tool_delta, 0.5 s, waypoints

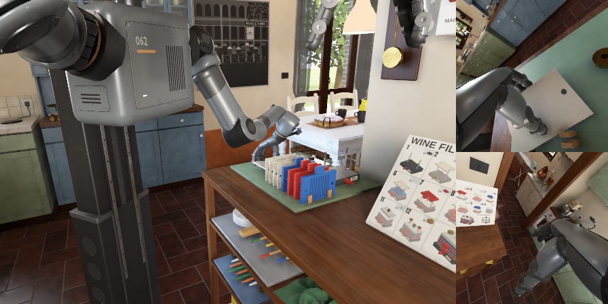R 171 -22 400, 0 100 0, 90 0 -43, 96, tips 17 -13 122, 29 106 123, 6 107 125, -18 107 121. L 166 452 1241, -8 98 -18, 73 -7 -68, 60, tips 15 0 125, 27 -80 124, 6 -74 123, -17 -95 122. Base. Camera 499, -1 30 95, 100 3 0

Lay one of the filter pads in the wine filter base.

R502501500500500500500 L499503509502499501481t503463499i498523496m500509499r500506499 B500500500
